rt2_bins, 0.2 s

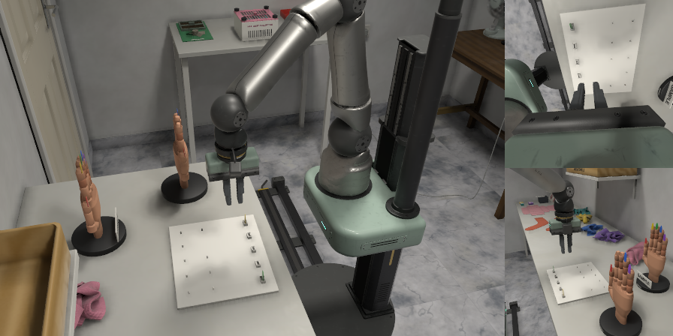R 398 165 167, -2 -1 -100, 100 -3 -2, 16. Camera 561 989 841, -20 -79 -58, -97 24 0

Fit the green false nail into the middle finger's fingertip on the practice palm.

0 119 159 108 129 126 128 219
